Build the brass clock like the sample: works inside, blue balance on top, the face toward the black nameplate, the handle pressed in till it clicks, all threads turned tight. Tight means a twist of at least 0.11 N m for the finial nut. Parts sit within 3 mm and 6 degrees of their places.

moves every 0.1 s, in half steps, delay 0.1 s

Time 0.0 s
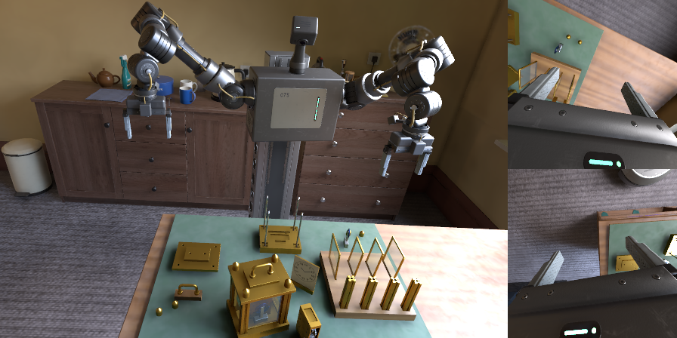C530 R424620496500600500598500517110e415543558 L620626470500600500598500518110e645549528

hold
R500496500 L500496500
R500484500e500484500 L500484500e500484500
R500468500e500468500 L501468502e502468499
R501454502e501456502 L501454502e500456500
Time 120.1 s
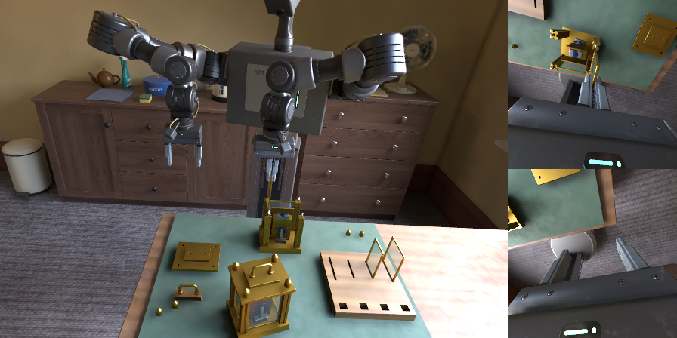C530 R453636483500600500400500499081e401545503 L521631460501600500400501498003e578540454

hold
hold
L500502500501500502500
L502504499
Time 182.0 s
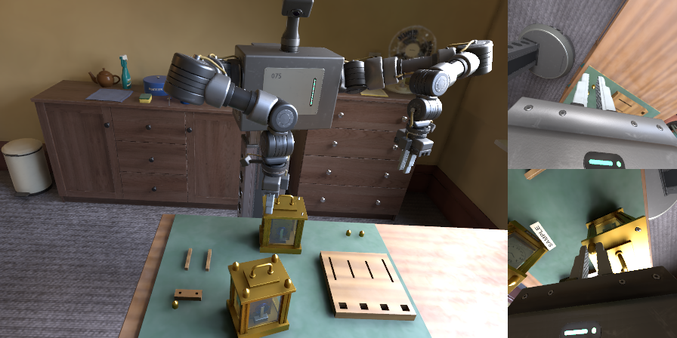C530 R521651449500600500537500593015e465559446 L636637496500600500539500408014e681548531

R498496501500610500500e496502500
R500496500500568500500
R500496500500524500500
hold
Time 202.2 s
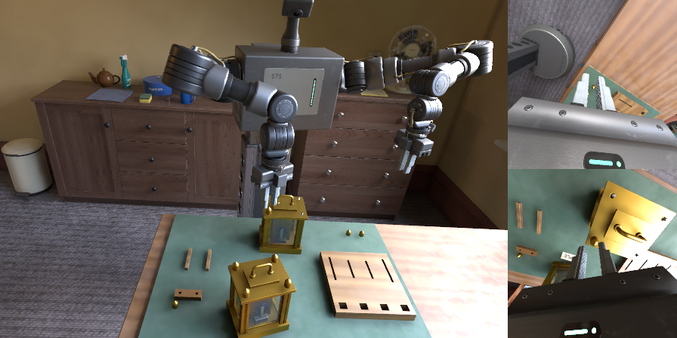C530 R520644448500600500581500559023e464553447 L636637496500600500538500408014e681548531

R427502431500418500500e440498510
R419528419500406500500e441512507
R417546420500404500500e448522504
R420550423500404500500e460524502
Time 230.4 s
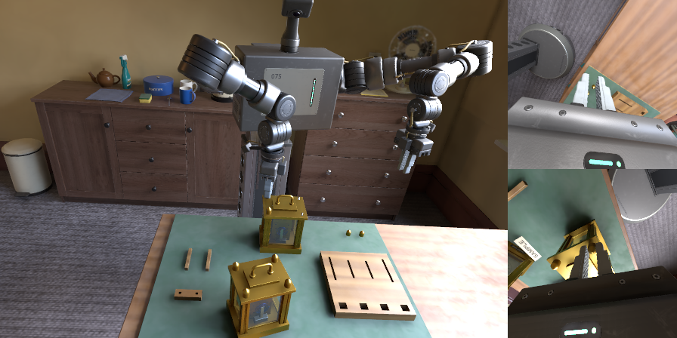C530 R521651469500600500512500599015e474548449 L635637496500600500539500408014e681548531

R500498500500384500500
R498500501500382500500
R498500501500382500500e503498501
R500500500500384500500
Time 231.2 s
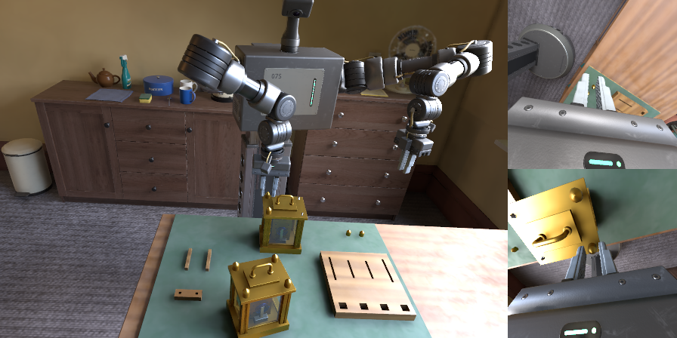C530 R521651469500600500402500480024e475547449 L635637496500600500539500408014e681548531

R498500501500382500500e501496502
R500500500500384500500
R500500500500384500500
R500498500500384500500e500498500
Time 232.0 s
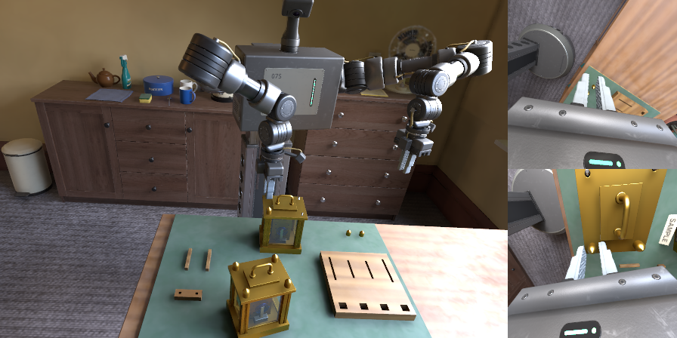C530 R521651469500600500529501404024e475547449 L635637496500600500539500408014e681548531

R501500502500382500500e503498501
R500500500500384500500
R500500500500384500500
R500500500500382500500e503496501
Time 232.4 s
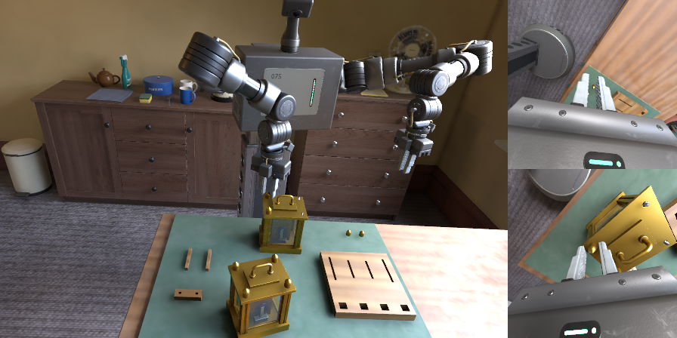C530 R521651469500600500596500473024e474547449 L635637496500600500539500408014e681548531

R500500500500392500476
R500498500500434500500
R500500500500476500500
hold
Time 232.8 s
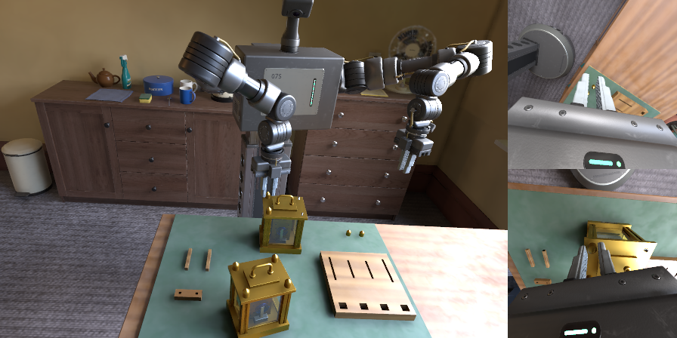C530 R521651469500600500594500534016e475546449 L635637496500600500539500408014e681548531

R500500500500508500500
R500498500500550500500
R500496500500594500500
R500496500500614500500e501494502
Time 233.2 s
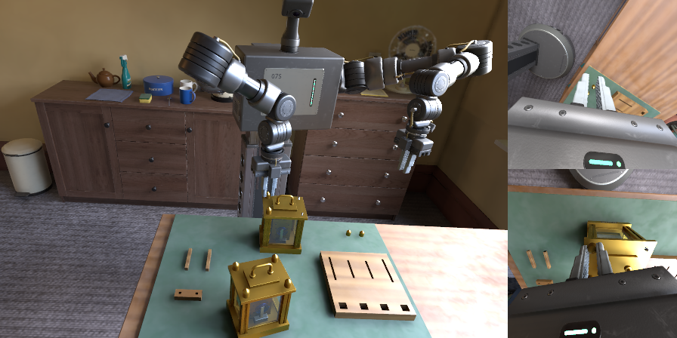C530 R521651469500600500598500520015e475547449 L635637496500600500539500408014e681548531

R500496500500618500500
R500496500500616500500
R500496500500616500500e501496502
R500496500501618502500
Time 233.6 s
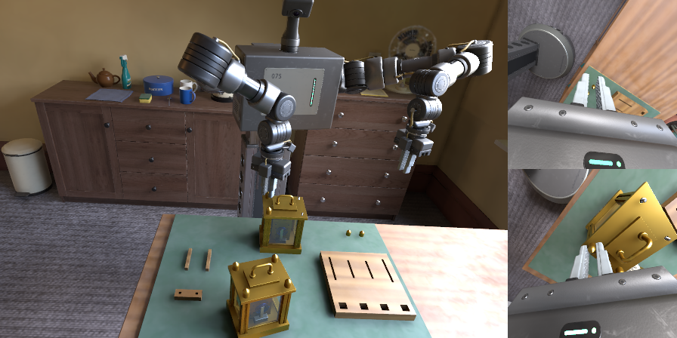C530 R521651469500600500578500438015e474547449 L635637496500600500539500408014e681548531

R498496501501616502500
R498496501500616500500e499496503
R500496500500618500500
R500496500500616500500
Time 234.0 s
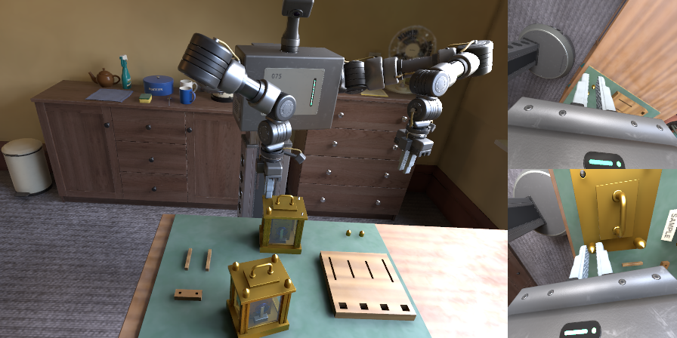C530 R521651469500600500490500401015e475547449 L636637496500600500539500408014e681548531

R500496500500616500500e501496502
R500496500500618500500
R500496500500618500500
R498496501500616500500e501496502
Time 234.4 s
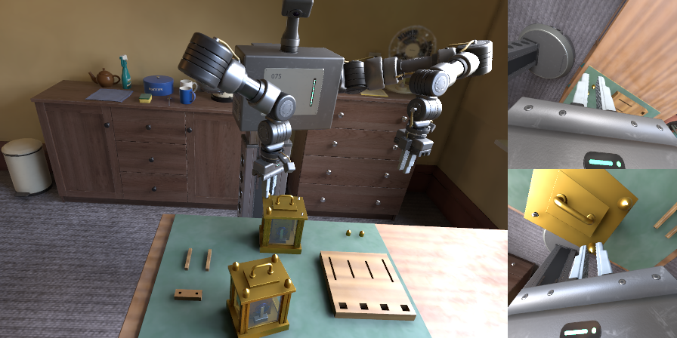C530 R521651469500600500423500436015e475547449 L635636496500600500539500408014e681548531

R498496501500616500500
R500496500500618500500
R500496500500618500500
R500496500500618500500e501494502
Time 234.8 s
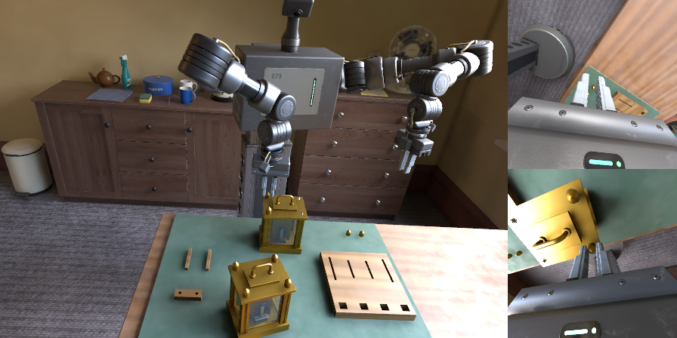C530 R521651469500600500402500519015e474547449 L636637496500600500539500408014e681548531

R500496500500620500500
R500496500501620502500
R501496502500618500500e498494501
R500496500500618500500
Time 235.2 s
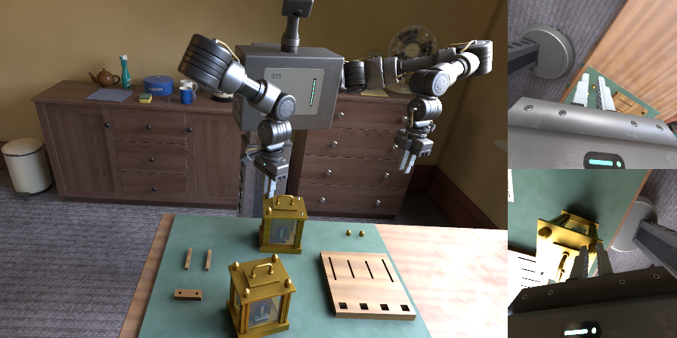C530 R521651469500600500453500588015e474548449 L635637496500600500539500408014e681548531

R500496500500618500500
R500498500500620500500e498498501
R500498500500610500500
R500498500500568500500
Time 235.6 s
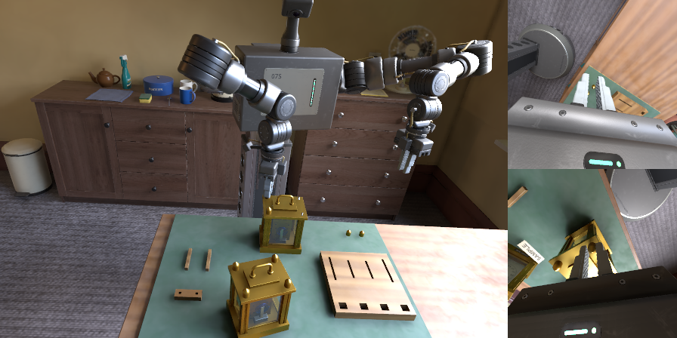C530 R521651469500600500539500592015e474547449 L635636496500600500538500408014e681548531

R500498500500524500500
hold
hold
R500498500500502500510
R500498500500502500509
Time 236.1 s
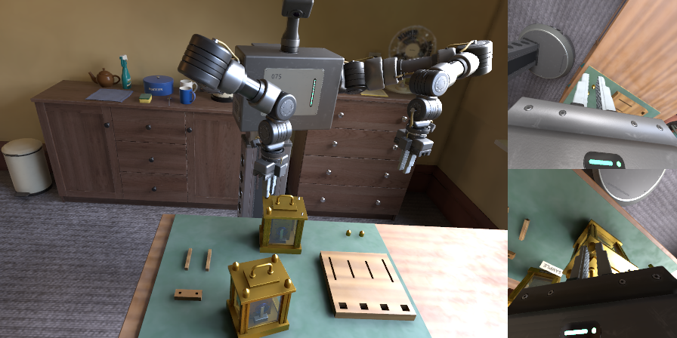C530 R521651469500600500564500576014e474548449 L635637496500600500539500408014e681548531

hold
hold
hold
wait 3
R496478500500498500500 L482516492500498500520
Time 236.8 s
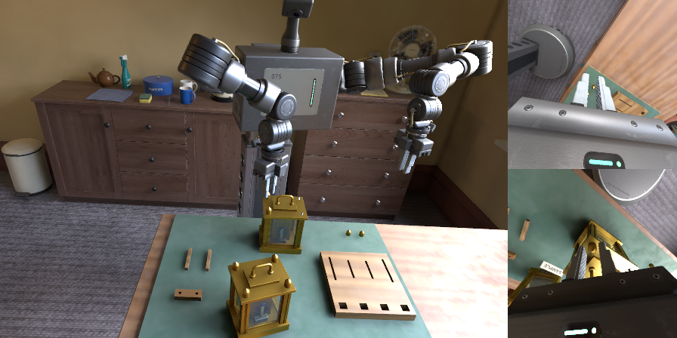C530 R521651469500600500565500576023e474547449 L635637496500600500539500408014e681548531

R487456499500494500500 L463536480500496500500
R455450489500482500500 L442554466500496500500
R422454480500466500500e404460523 L426570457500494500500
R397468477500458500500e379474526 L417576454500492500500
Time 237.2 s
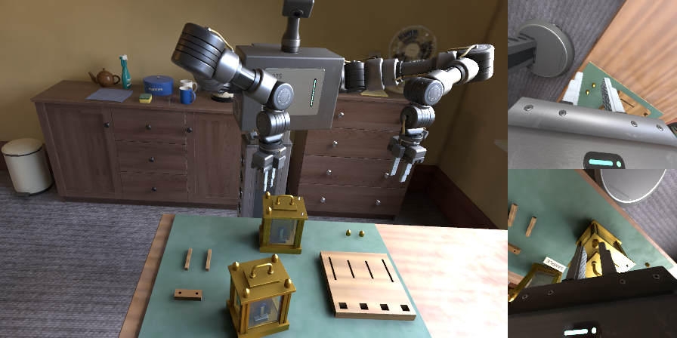C530 R517643468500600500560500580023e467542451 L628644492500600500541500409034e676551520

R386482476500454500500e370496529 L414578453500492500500
R385490477500452500500e367510537 L414580453498492501500
R386492474500450500500e368516547 L417582454498492501500
R395492477501454502500 L422578457498494501500
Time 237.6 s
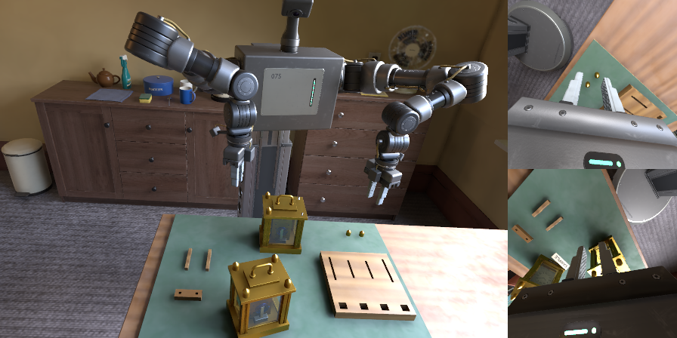C530 R493638463500600500529500596023e439540458 L610661481500600501546501411034e660562497

R403492481501460502500 L430578460498494501500
R428494484500468500500 L452566473
R453496490498478501500 L475548486498498501500e467536480
R479498495499490503500 L493526494
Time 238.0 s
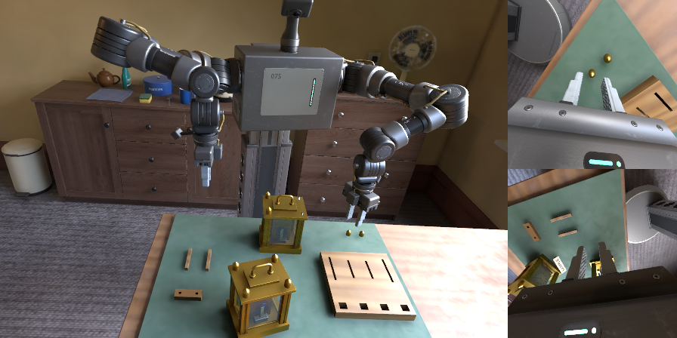C530 R471637459501600501497500600023e414545471 L594679473500600500550500413034e644578484

hold
R502498499 L502500499500500500500
hold
hold
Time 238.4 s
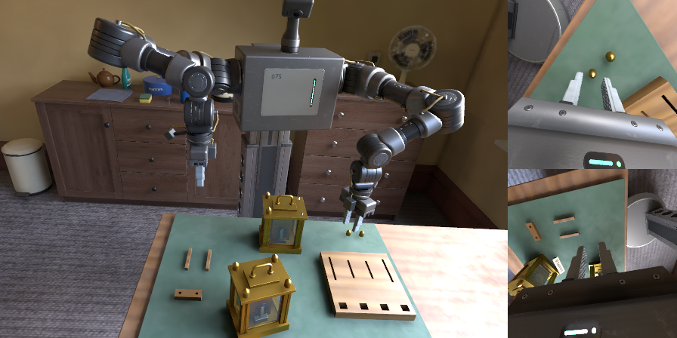C530 R470636458500600500495500600023e414545471 L594681473500600500550500413034e644578483

hold
hold
L503514501
L500528500
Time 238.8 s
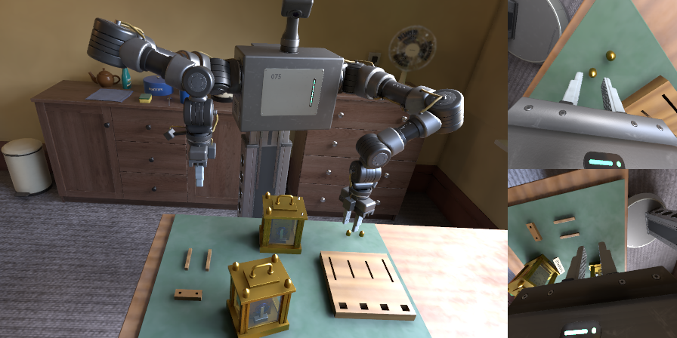C530 R469636458500600500495500600023e414545471 L594681473500600500550500413034e643578483

L500530500
L500526500500500500466
L500514500
hold
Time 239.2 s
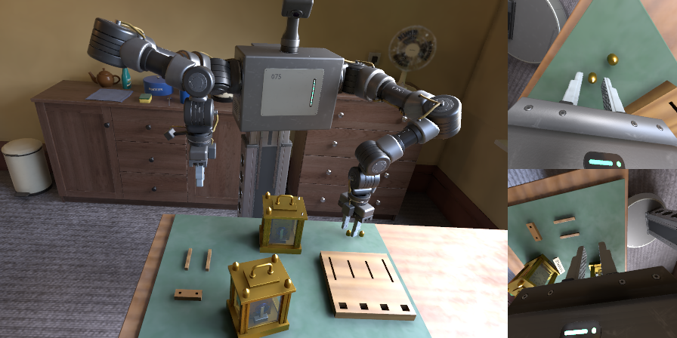C530 R469636458500600500495500600023e414545471 L594687473500600500550500413034e643583483

L500500500
hold
hold
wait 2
L494480500500498500500
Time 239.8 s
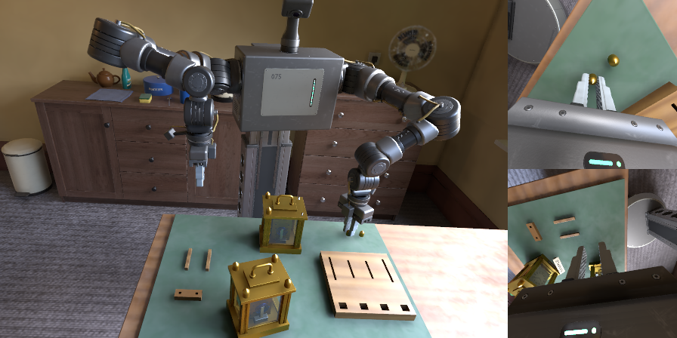C530 R469636458500600500495500600023e414545471 L594688473500600500550500413015e643584483

L480458499500494500500
L458440496500488500500
L437430496500484500500e451448478
L426426496500482500500
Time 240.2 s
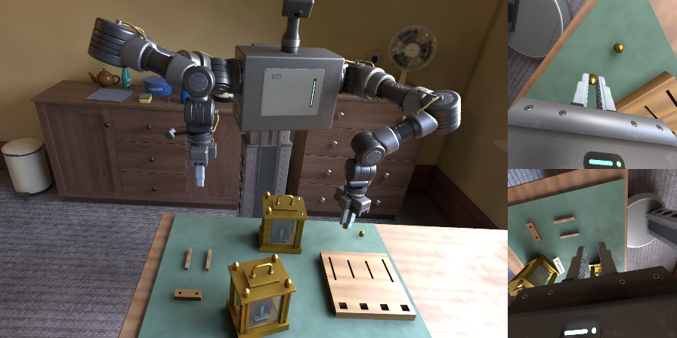C530 R470636458500600500495500600023e414545471 L587678472500600500556500417015e640578481

L419424494500480500500
L417424495500480500500
L417422495500480500500
L419424494500480500500
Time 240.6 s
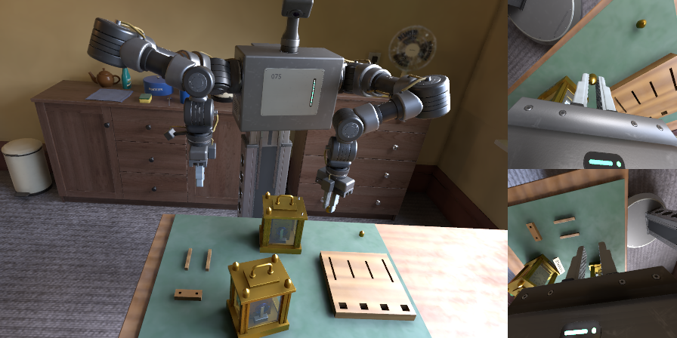C530 R469636458500600500495500600023e414545471 L570661471500600499567499426015e626566477

L416426493500480500500e426444496
L416436493500480500500
L421452493500480500500
L445486497501486502500
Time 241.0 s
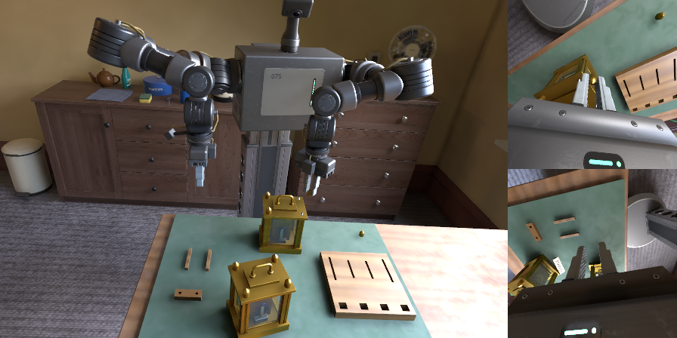C530 R469636458500600500495500600023e414545471 L551646470500600500578499438015e609555476

L474516499501494502500
L493518498
hold
L500500500500500500500
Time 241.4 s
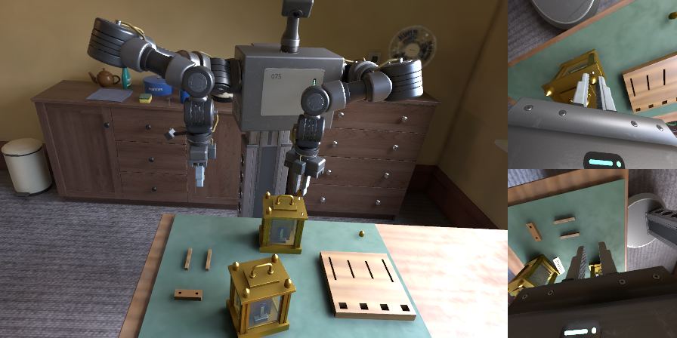C530 R469636458500600500495500600023e414545471 L546647469500600500581500441015e602556475

hold
hold
L501504502
L503506501
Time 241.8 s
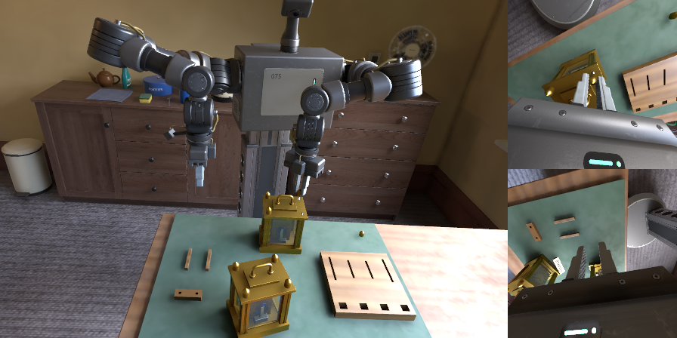C530 R469636458500600500495500600023e414545471 L545647469500600500581500441015e602556475

L500508500
L500508500
L500508500
L500508500
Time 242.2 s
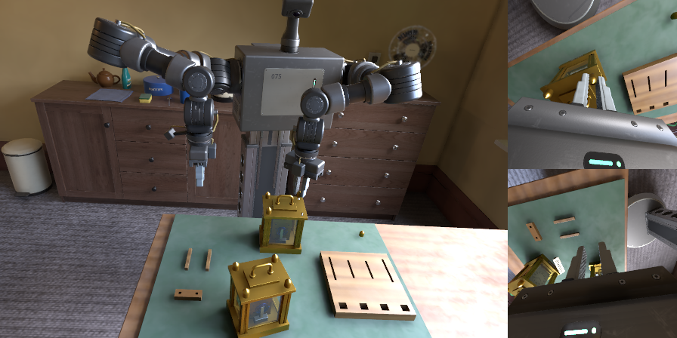C530 R469636458500600500495500600023e414545471 L546649469500600500581500441015e602558474

L500510500
L500510500
hold
hold
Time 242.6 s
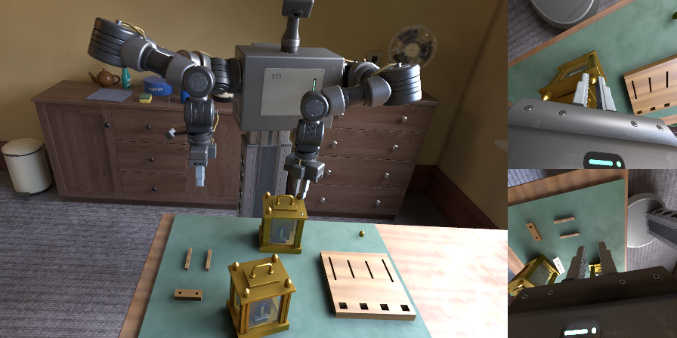C530 R470636458500600500495500600023e414545471 L546651469500600500581500441015e602559474

L498500501500546500500
L498500501500594500500e493478505
L498500501500610500500
L498500501500612500500
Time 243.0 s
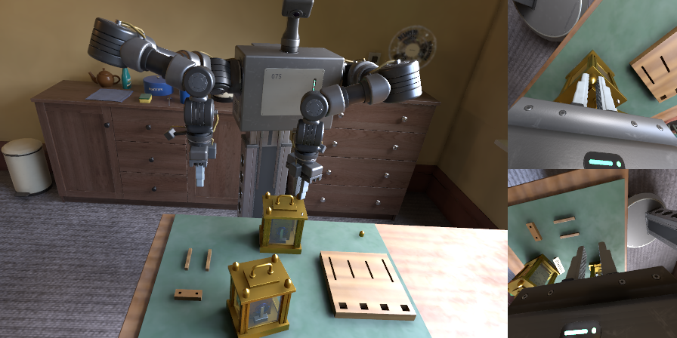C530 R469636458500600500495500600023e414545471 L546651469500600500547500412015e601557475

L498500501500614500500e491478505
L498500501500612500500
L498500501500612500500
L500500500500612500500e492474507
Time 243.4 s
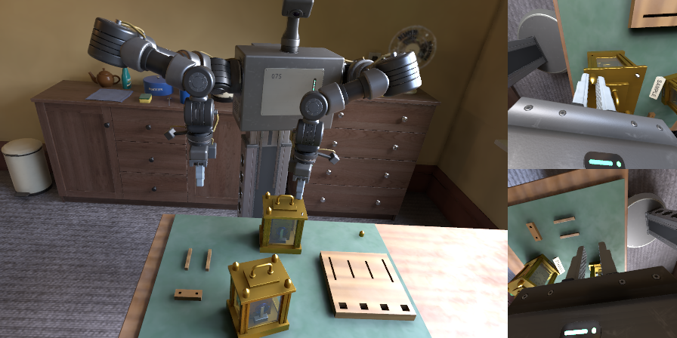C530 R469636458500600500495500600023e414545471 L546651470500600500464500407015e599553476

L500500500500610500500
L500500500500612500500
L500500500500614500500
L500500500500612500500e486476509
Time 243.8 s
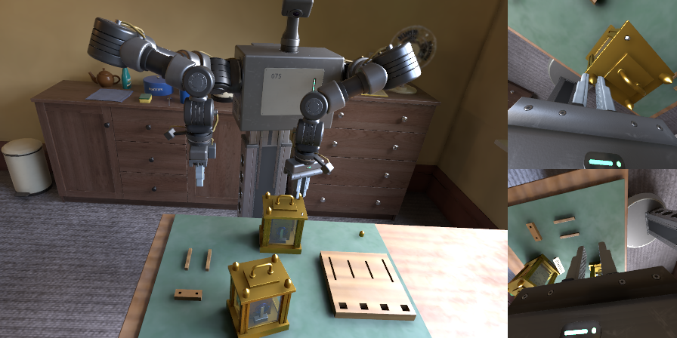C530 R469636458500600500495500600023e414545471 L546651470500600500406500466015e597548477

L500500500500610500500
L500500500500612500500
L500500500500612500500
L500500500500612500500e483478511
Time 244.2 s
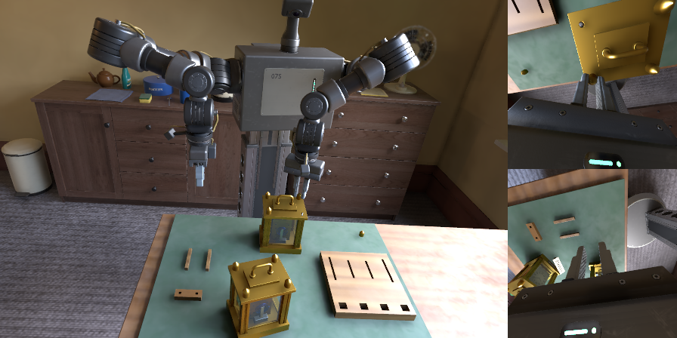C530 R469636458500600500495500600023e414545471 L546651470500600500413500549015e595543479

L500500500500612500500e493492503
L500500500500612500500
L500500500500612500500e499506498
L500500500500612500500
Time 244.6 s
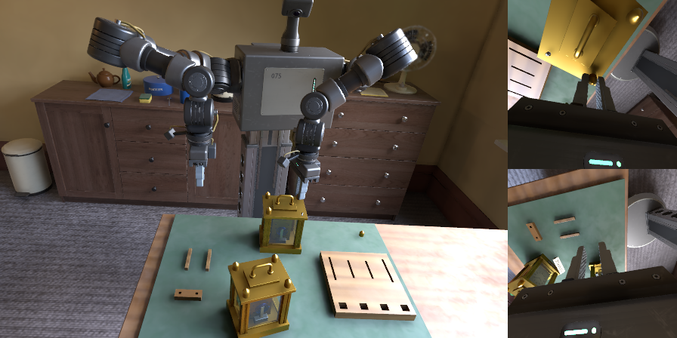C530 R469636458500600500495500600023e414545471 L546651470500600500490500599015e593541480

L500500500500612500500e496498501
L498500501500614500500e503506497
L498500501500612500500
L498500501500612500500e500500500
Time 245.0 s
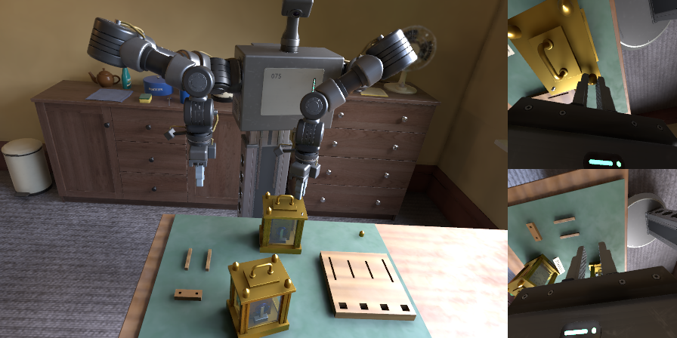C530 R469636458500600500495500600023e414545471 L546651469500600500560500580015e593541480

L498500501500612500500e502502499
L498500501500606500500
L498500501500566500500
hold
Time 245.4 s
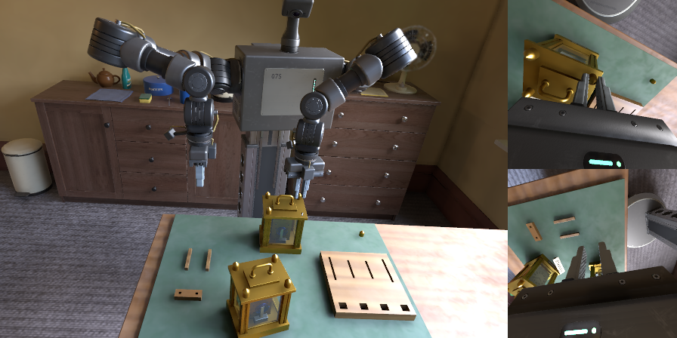C530 R469636458500600500495500600023e414545471 L546651469500600500599500515015e592541480

hold
L500500500500500500500
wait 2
L498500501500450500510
L499500503500402500500
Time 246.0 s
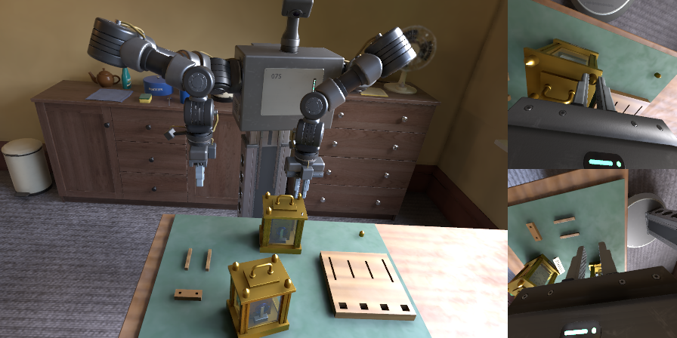C530 R469636458500600500495500600023e414545471 L546651469500600500599500510015e592540481

L499500503501386502500
L500500500500384500500
L500500500500386500500
L500500500500384500500e512516493
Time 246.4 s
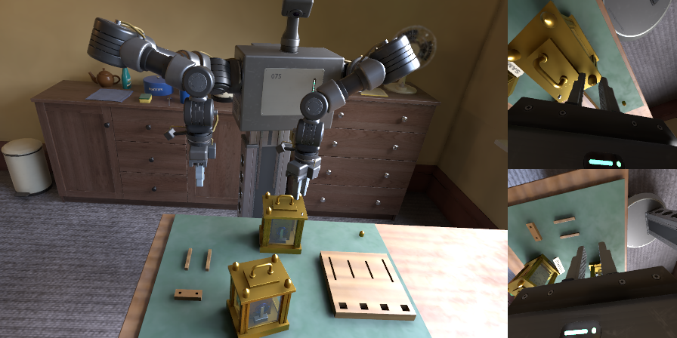C530 R469636458500600500495500600023e414545471 L546651470500600500563500578025e595545478

L502500499500386500500
L500500500500386500500
L501500502500384500500
L500500500500386500500
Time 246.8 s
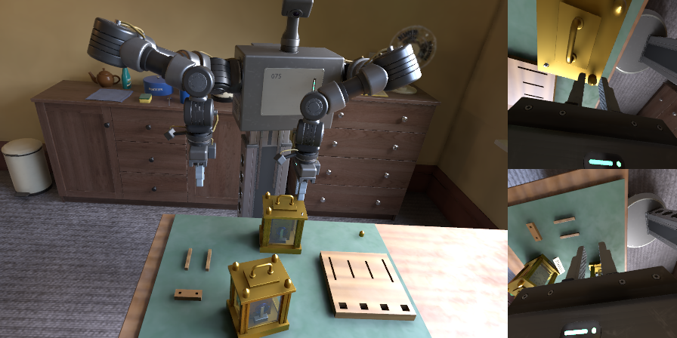C530 R469636458500600500495500600023e414545471 L546651470500600500480500598025e598550477

L500500500500386500500e507518495
L500500500500386500500
L501500502500386500500
L501500502500386500500
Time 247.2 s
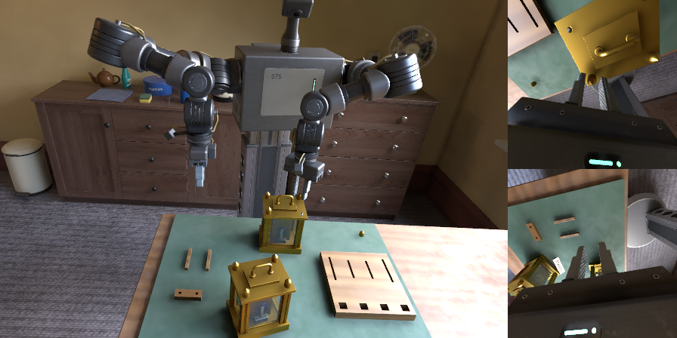C530 R469636458500600500495500600023e414545471 L546651470500600500412500548025e600554475

L502500499500386500500
L500500500500386500500e496502500
L500500500500384500500e494490502
L500500500500384500500
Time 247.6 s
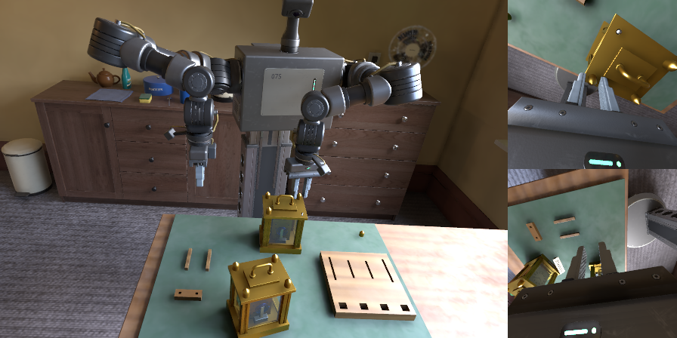C530 R469636458500600500495500600023e414545471 L546651470500600500407500464025e602558474

L501500502500386500500e497506499
L503500501502386499500e496492501
L500500500500386500500
L500500500500386500500e498500501
